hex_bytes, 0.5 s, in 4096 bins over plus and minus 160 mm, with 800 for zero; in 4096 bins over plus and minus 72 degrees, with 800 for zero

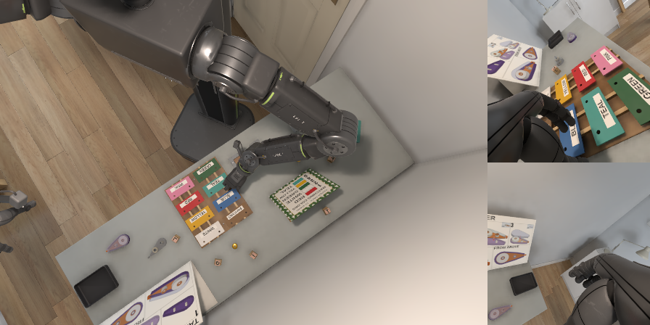R -462 598 -48, 0 100 0, -42 0 -91, 81, tips 13 -10 103, 18 89 104, 3 90 105, -11 90 102, -24 88 86. L -34 1077 90, -1 100 -1, 68 1 73, 40, tips 12 -13 105, 20 -66 105, 5 -66 105, -9 -33 55, -18 -34 49. Base. Camera 1162, 1 99 14, 100 -1 0

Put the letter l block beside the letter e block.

80080080080080080000080080080080080080080080080080080080080080080086E1448497FE7FD78D7FF800800800800800800800800800800800800800800800800800800
